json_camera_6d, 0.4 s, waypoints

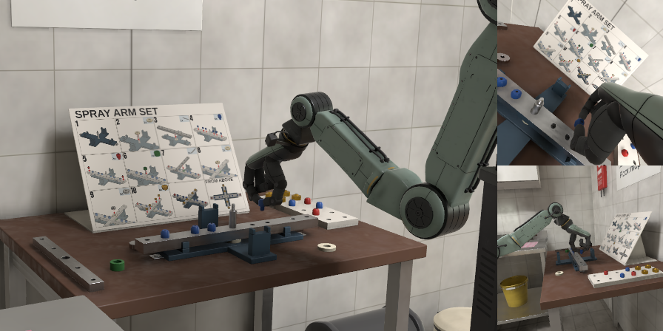R 33 90 1694, -3 98 19, -61 -17 77, 4, tips 22 39 128, 24 70 130, 8 54 76, -14 52 68. Base. Camera 487, 3 -98 -19
{"arm": {"position": [0.033, 0.090, 1.694], "rotation": [-0.791, 0.095, -0.605, -0.611, -0.171, 0.773], "gripper": 0.004, "thumb": [0.022, 0.039, 0.128], "index": [0.024, 0.070, 0.130], "middle": [0.008, 0.054, 0.076], "ring": [-0.014, 0.052, 0.068]}, "base": [0.000, 0.000, 0.000]}

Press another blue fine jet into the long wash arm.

{"arm": {"position": [0.013, 0.101, 1.658], "rotation": [-0.857, 0.068, -0.510, -0.513, -0.182, 0.839], "gripper": 0.000, "thumb": [0.024, 0.048, 0.124], "index": [0.026, 0.061, 0.126], "middle": [0.008, 0.054, 0.076], "ring": [-0.014, 0.051, 0.068]}, "base": [0.000, 0.000, 0.000]}
